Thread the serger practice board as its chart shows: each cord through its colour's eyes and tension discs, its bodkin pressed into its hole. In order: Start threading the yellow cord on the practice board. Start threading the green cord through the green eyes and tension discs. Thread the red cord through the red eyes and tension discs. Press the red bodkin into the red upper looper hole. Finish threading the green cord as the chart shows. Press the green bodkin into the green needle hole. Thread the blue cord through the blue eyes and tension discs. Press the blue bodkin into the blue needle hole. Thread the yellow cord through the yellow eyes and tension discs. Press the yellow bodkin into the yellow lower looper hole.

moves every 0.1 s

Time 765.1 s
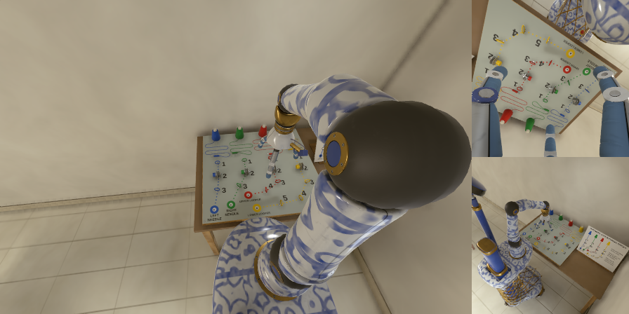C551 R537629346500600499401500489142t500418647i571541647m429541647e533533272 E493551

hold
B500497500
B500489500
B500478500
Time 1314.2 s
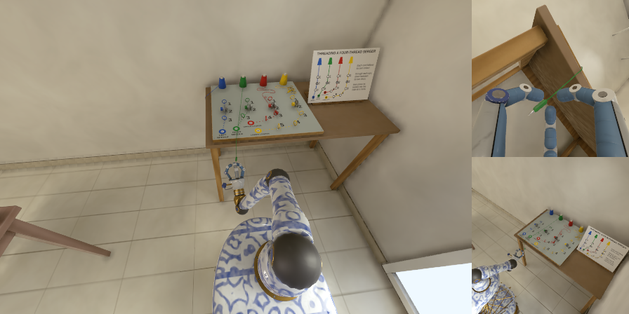C551 R496698392481453586590456496024t500480633i517510633m483510632e543654338 E494551

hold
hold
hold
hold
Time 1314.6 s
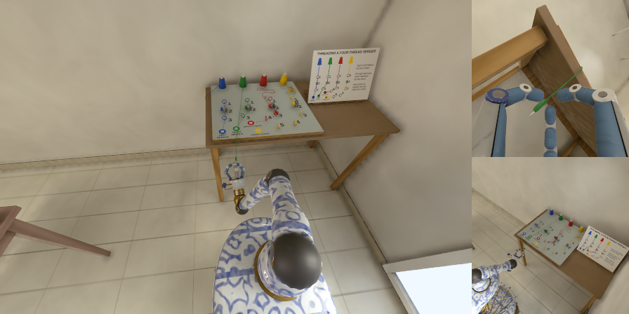C551 R496698392481453586590456496024t500480633i517510633m483510632e543654338 E494551

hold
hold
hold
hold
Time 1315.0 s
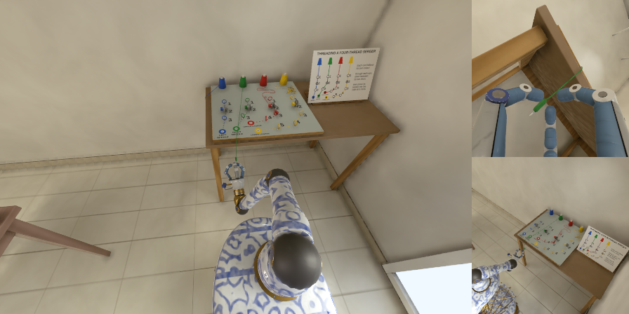C551 R496698392481453586590456496024t500480633i517510633m483510632e543654338 E494551

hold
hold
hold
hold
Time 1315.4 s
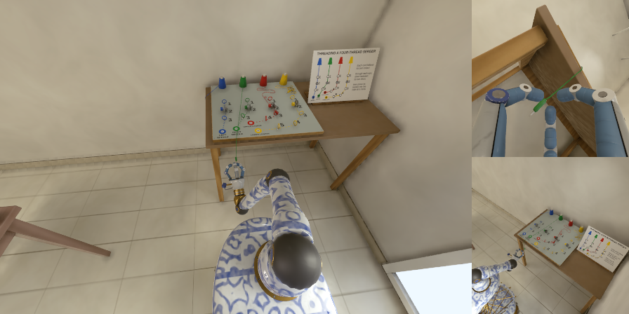C551 R496698392481453586590456496024t500480633i517510633m483510632e543654338 E494551

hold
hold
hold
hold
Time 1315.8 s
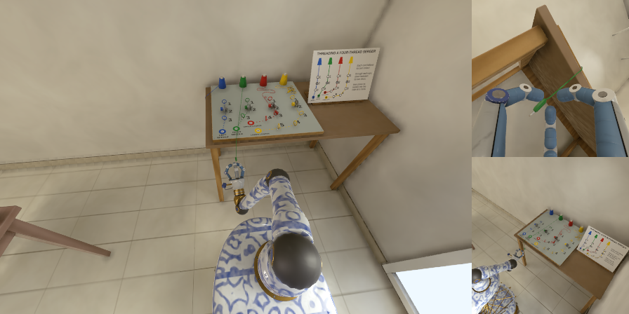C551 R496698392481453586590456496024t500480633i517510633m483510632e543654338 E494551

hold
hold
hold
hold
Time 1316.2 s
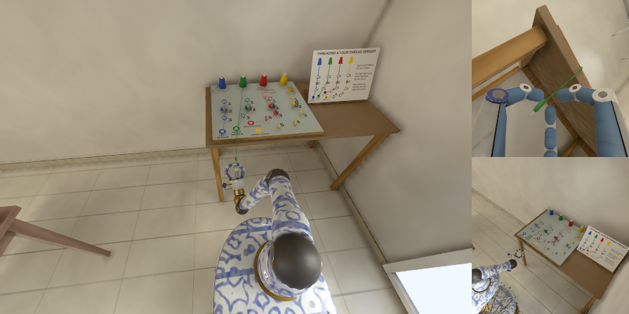C551 R496698392481453586590456496024t500480633i517510633m483510632e543654338 E494551

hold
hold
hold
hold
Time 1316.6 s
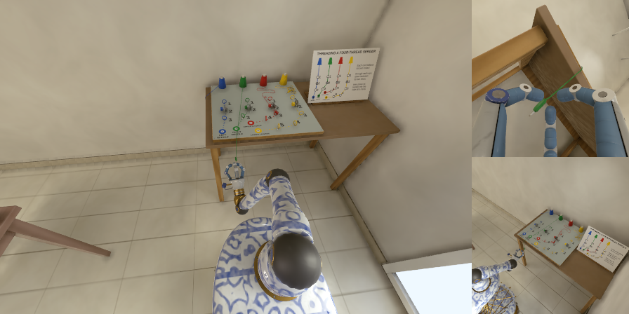C551 R496698392481453586590456496024t500480633i517510633m483510632e543654338 E494551

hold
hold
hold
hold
